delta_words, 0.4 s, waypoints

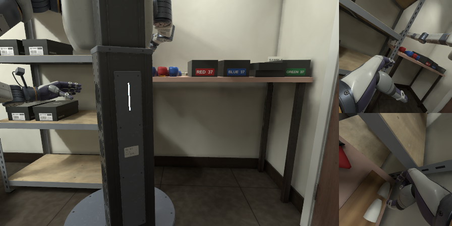R -178 -26 1585, 16 96 23, -98 13 15, 40, tips 15 9 124, 15 84 125, 6 44 74, -10 40 66, -21 40 59. L -426 90 867, 95 23 19, 10 34 -94, 96, tips 15 12 123, 21 -106 124, 4 -106 125, -13 -107 122, -28 -104 102. Base. Camera 854, 0 21 98, 100 0 0

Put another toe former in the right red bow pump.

R down 36 near 2 tipaway 0 open 1t500500500i500500500m500500500r500500500l500500500 L right 0
